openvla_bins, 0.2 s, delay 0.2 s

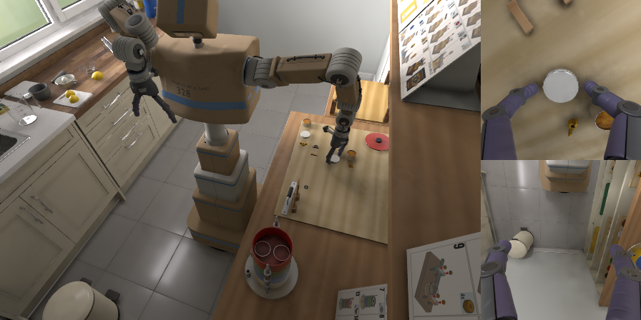R -293 -151 927, 7 67 74, 94 20 -26, 126, tips 0 -74 146, 0 74 147. L 429 -12 1230, 7 67 74, 75 -53 40, 60, tips 0 39 146, 0 -38 146. Base. Camera 957, -7 -67 -74

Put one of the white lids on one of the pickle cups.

128 128 128 128 128 128 255 128 128 128 128 128 128 128 128 128 128 128 128 96 128 121 128 128 136 129 128 128 128
